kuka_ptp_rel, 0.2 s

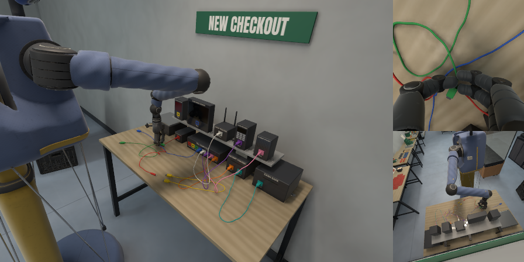R joints 83 20 -113 103 -70 -16 139, 660 -31 30, 5 -6 -100, 83 56 1, 0, tips 0 -13 158, 15 5 159, -15 9 160. Torso joints 834. Base. Camera -145 -1050 787, 68 58 -45, 67 -74 6

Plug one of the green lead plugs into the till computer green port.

PTP_REL {A1 0.08, A2 1.84, A3 1.33, A4 0.32, A5 1.13, A6 2.40, A7 -1.99}
SET_thumb({thumb_x 0.0, thumb_y -1.3, thumb_z 0.0})
SET_middle({middle_x 0.0, middle_y 1.2, middle_z 0.2})
